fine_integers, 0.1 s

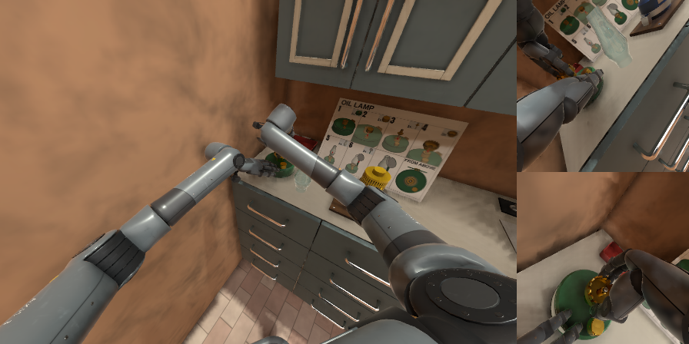R 701 -301 97, 1 0 -100, 78 -63 0, 49, tips 15 14 124, 27 79 125, 6 80 124, -13 41 59. L 619 -168 25, 5 -12 -99, -27 95 -13, 29, tips 58 -103 74, 34 -145 95, 6 -153 101, -22 -144 97. Base. Head -17 41. Camera 127 -24 530, 72 -22 -66, -30 -96 0
70116,-30145,9712,-28367,-13479,-114,4889,1453,1436,12363,2650,7940,12487,560,8011,12439,-1330,4060,5881,61908,-16843,2525,-4262,30771,-1924,2908,5785,-10316,7427,3356,-14463,9453,560,-15285,10146,-2189,-14443,9712,0,0,0,-3001,7218

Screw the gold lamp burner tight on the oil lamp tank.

70473,-30185,9586,-30703,-6812,-90,3385,2053,4683,11562,2550,6284,12184,560,6255,12036,-1327,4106,5748,61828,-16403,1040,-4312,31075,-781,1460,5799,-10360,7448,3336,-14410,9548,560,-12781,12191,-2172,-14393,9769,0,0,-1,-3006,7218
